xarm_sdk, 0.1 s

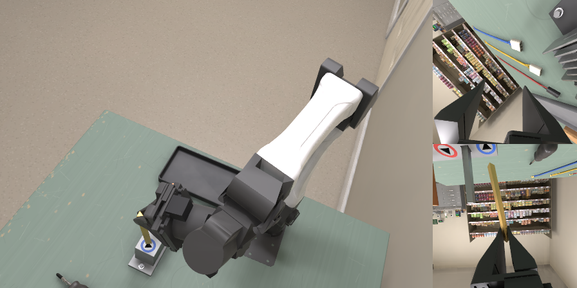R 280 -97 192, 94 -5 -33, 1 99 -13, 11. L 285 322 115, 83 -26 -50, -12 78 -61, 75. Camera 132 216 845, 11 -62 -78, -93 -34 15
right.set_servo_cartesian([279.8, -97.3, 192.2, -158.3, 69.3, -160.2])
right.set_gripper_position(120)
left.set_servo_cartesian([284.8, 322.4, 115.2, -129.2, 38.1, -134.0])
left.set_gripper_position(850)

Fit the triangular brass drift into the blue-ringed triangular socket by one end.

right.set_servo_cartesian([278.7, -99.1, 178.1, -154.8, 67.8, -157.2])
right.set_gripper_position(7)
left.set_servo_cartesian([284.8, 322.3, 115.3, -129.2, 38.1, -134.1])
